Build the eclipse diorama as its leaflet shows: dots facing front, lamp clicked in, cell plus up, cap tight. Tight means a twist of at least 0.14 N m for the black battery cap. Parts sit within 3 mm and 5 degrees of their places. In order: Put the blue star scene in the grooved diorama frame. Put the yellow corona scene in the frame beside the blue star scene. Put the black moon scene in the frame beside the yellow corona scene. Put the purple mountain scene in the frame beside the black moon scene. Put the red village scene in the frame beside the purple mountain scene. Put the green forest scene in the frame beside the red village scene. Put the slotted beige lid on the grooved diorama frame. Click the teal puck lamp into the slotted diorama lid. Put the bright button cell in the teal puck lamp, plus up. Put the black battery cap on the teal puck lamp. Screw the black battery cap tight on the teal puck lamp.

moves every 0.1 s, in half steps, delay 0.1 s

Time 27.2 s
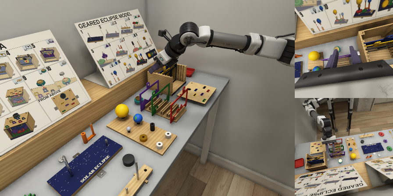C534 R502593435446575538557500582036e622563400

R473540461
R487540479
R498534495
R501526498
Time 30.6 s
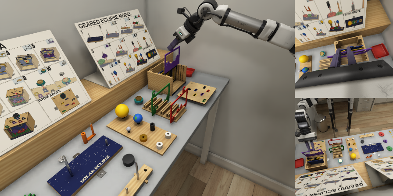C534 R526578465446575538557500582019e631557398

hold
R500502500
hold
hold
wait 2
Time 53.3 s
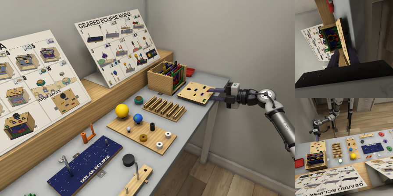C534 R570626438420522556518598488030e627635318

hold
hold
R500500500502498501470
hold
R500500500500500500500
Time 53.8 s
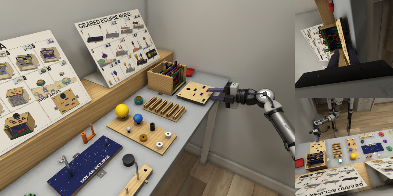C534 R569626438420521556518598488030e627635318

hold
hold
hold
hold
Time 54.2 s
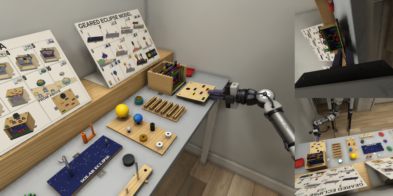C534 R569626438420521556518598488006e627635318

hold
R500498500502500505500
R500490500507500514500
R500480500513500521500
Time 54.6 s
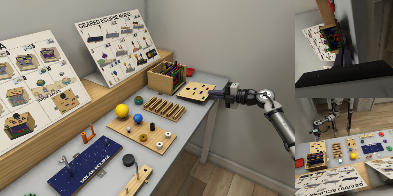C534 R569625438419519556516598490005e627635318

R500472500516500524500e493502491
R500456500514500519500
R499438502507500509500e511496509
R490416504503500503500
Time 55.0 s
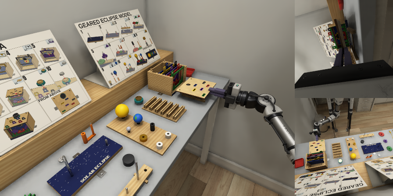C534 R569620438418502557502600499004e625635316

R480404511
R467402523
R451408534
R436426545
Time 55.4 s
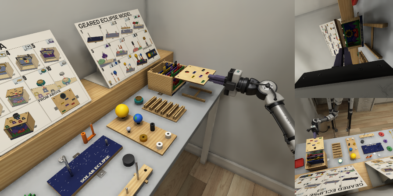C534 R566602440418501557501600499004e629634324

R421448554
R413474559
R409496562
R418514557
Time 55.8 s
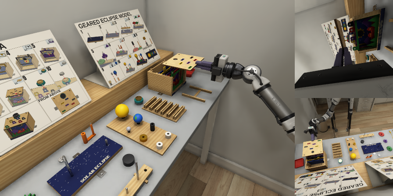C534 R551591451417501556501600500004e635626343

R429526551
R448532537
R469532524
R487524512
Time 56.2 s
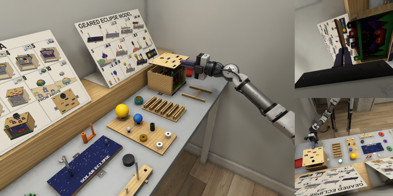C534 R536595460418501557501600500004e631622356

hold
R499506502
hold
R500502500502500501500
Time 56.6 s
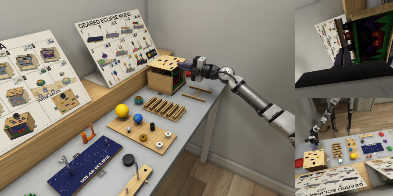C534 R534598462418501557501600500004e630622356

hold
hold
hold
R504500500
R507502499
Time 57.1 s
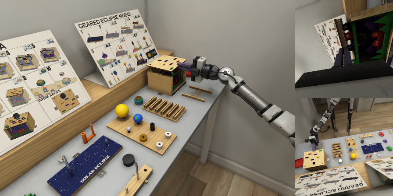C534 R534598462418500557501600500004e630622356

hold
hold
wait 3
R500500500499500502500
R500502500
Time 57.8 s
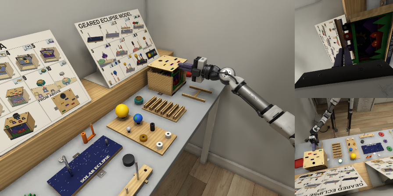C534 R535599462418500557501600500004e630623356

R500504500
R500504500
R502506501e506498502
R502508501
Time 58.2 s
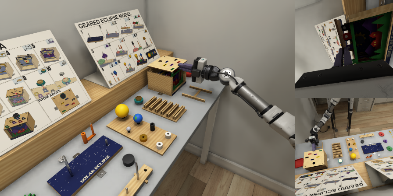C534 R535599462418500557500600500004e630623355

R500510500500500500500
R498512499
R498514499
R500512500
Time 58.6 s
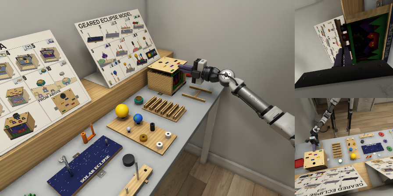C534 R535601462418500557500600500004e631623355

R500512500
R502512501
R500512500
R500510500
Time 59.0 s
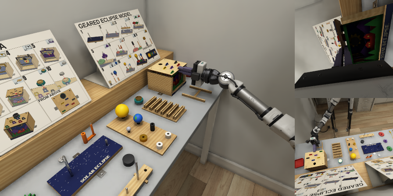C534 R535604462418500557500600500004e630624354

R500508500
R500506500
R500504500
hold
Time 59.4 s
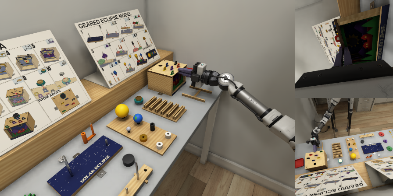C534 R535606462418500557500600500004e629624353

hold
R500500500500500500540
R500500500500500500540
R500500500500500500540
R500500500500500500540
R500500500500500500537
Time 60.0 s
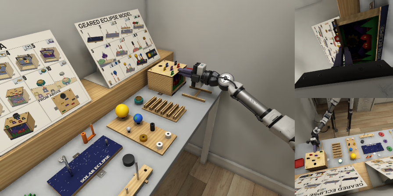C534 R535606462418500557500600500013e629624353

hold
hold
hold
R503500497
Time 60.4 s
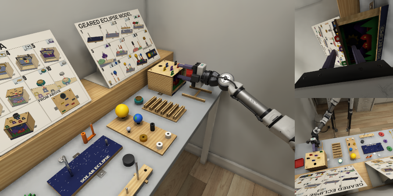C534 R535606462418500557500600500050e629624353

R519500486
R537500472
R547494454502498494500
R541488443505496487500
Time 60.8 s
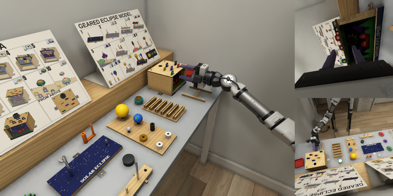C534 R539606459418500557500600500050e630626349

R517480442510492480500
R490474446512490477500
R465472453513488473500
R450472460517488470500
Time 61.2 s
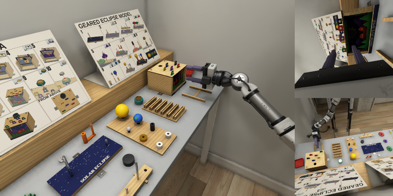C534 R543603450416505554510599505050e633628342

R442476467518486466500
R442478474518486466500
R444482479518488466500
R445486482518488466500
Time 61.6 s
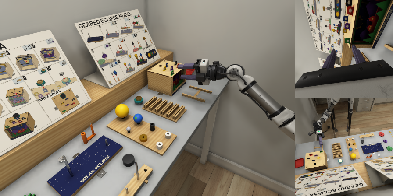C534 R532597442415520548532593519050e636623351

R446490484518488466500e504448573
R447492487518486466500e500446574
R447494487518486466500e490446572
R447494487518488466500e481446568
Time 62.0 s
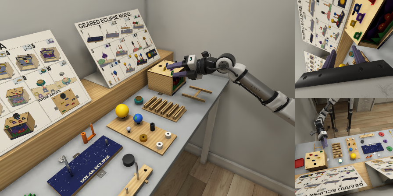C534 R521595439417534544550579534050e637613365

R448496489518488466500
R448500489518488466500
R447504491518488466500
R446504491518488466500
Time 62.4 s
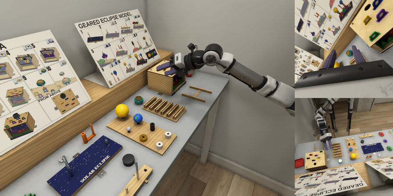C534 R511595436423548542564561548050e632602379

R445506492518488466500
R445512492518488466500
R442520493516488466500
R442526493516486466500
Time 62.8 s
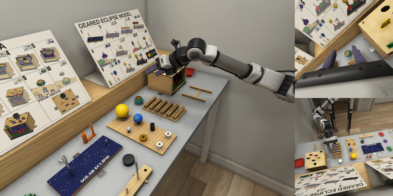C534 R500596435432560543571538560050e622591390

R443538496518486466500
R448552496518488466500
R456568497517490470500
R468574498514492476500
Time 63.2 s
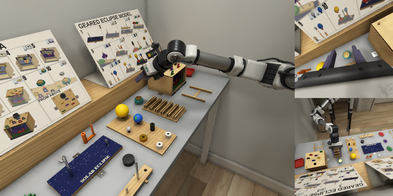C534 R489604434444569545571513569050e609582397

R483566499508494486500
R494546500
R500524500
hold
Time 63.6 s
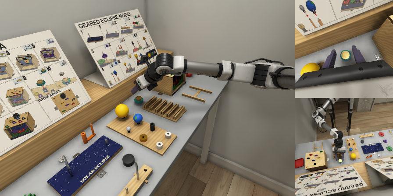C534 R484616434450573547568500573050e603583397

hold
R500500500
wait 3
R498514499
R496528498e496506498
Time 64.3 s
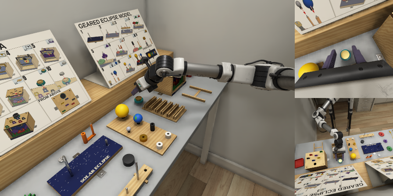C534 R484617434450573547569500573050e603583396

R496536498
R498528499
R500522500500502500500
R500516500
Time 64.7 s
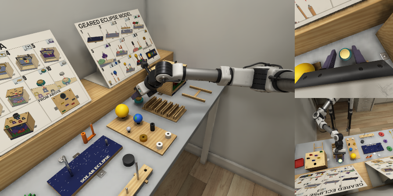C534 R484624434450573547569500573050e602585396

R500510500
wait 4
R500500500500500500460
R500500500500500500460
R500500500500500500460
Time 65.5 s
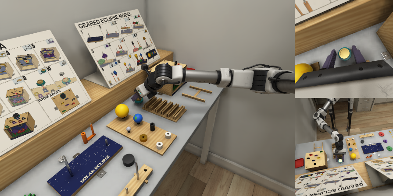C534 R484625434450573547569500572050e602586395

hold
R500500500500500500460
R500500500500500500469
hold
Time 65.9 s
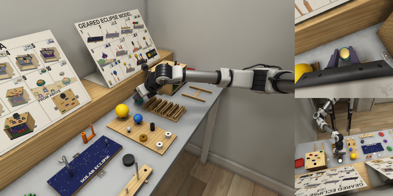C534 R484625434450573547569500572031e602586395

hold
R500488500
R500466500
R504438506
R509420515500504500500
R518410529500506500500
